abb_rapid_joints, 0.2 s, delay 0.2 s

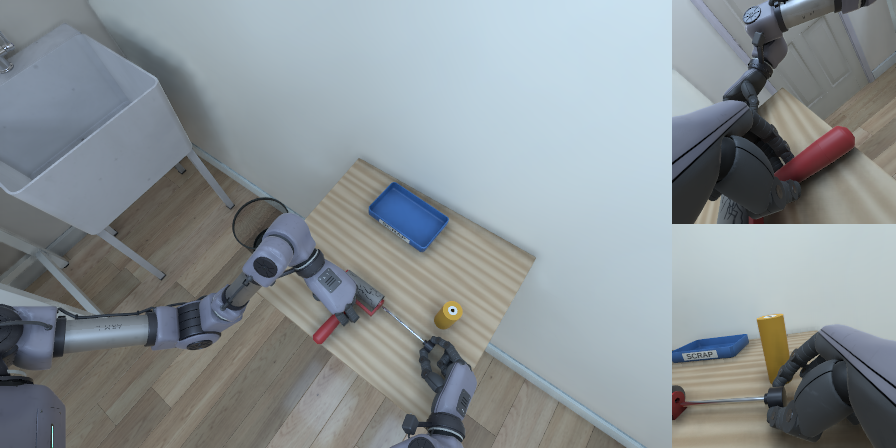R joints 60 -4 46 55 -62 -8, 763 -27 20, -1 78 -62, 93 24 29, 8, tips 14 30 124, 22 62 125, 5 44 63, -12 43 56, -28 40 51. L joints 44 -4 94 41 -106 -39, 610 108 21, 9 -19 -98, -43 88 -21, 16, tips 15 -31 124, 22 -63 126, 5 -62 125, -12 -43 56, -28 -40 51. Torso joints 273. Base. Camera 594 -72 802, 9 44 -89, 94 -34 -7
T_ROB_R: MoveAbsJ [60.2,-4.3,46.4,54.8,-61.9,-7.9], vmax, fine, tool0;
T_ROB_R: g_MoveTo 8.5;
T_ROB_R: Set_thumb [14.0,29.7,124.4];
T_ROB_R: Set_index [21.8,61.9,125.5];
T_ROB_R: Set_middle [5.0,44.5,62.8];
T_ROB_R: Set_ring [-11.7,42.6,55.8];
T_ROB_R: Set_little [-27.8,40.4,50.8];
T_ROB_L: MoveAbsJ [43.9,-3.7,94.3,41.4,-105.8,-38.6], vmax, fine, tool0;
T_ROB_L: g_MoveTo 16.5;
T_ROB_L: Set_thumb [14.9,-31.0,123.8];
T_ROB_L: Set_index [21.9,-62.9,125.7];
T_ROB_L: Set_middle [5.0,-62.1,124.5];
T_ROB_L: Set_ring [-11.8,-43.1,55.5];
T_ROB_L: Set_little [-27.7,-40.2,50.7];
Set_torso [272.7];
Set_base [0.0,0.0,0.0];

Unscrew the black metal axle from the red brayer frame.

T_ROB_R: MoveAbsJ [61.3,-3.5,44.4,55.8,-61.7,-8.9], vmax, fine, tool0;
T_ROB_R: g_MoveTo 0.0;
T_ROB_R: Set_thumb [16.6,41.9,121.3];
T_ROB_R: Set_index [20.7,49.7,121.8];
T_ROB_R: Set_middle [5.0,44.6,62.8];
T_ROB_R: Set_ring [-11.6,42.6,55.7];
T_ROB_R: Set_little [-27.4,39.7,51.4];
T_ROB_L: MoveAbsJ [43.0,-4.6,95.8,40.5,-106.4,-38.2], vmax, fine, tool0;
T_ROB_L: g_MoveTo 1.6;
T_ROB_L: Set_thumb [20.2,-70.0,104.8];
T_ROB_L: Set_index [19.8,-40.7,116.6];
T_ROB_L: Set_middle [5.0,-44.6,115.7];
T_ROB_L: Set_ring [-11.6,-42.3,56.3];
T_ROB_L: Set_little [-27.5,-39.9,51.2];
Set_base [0.1,0.0,0.0];
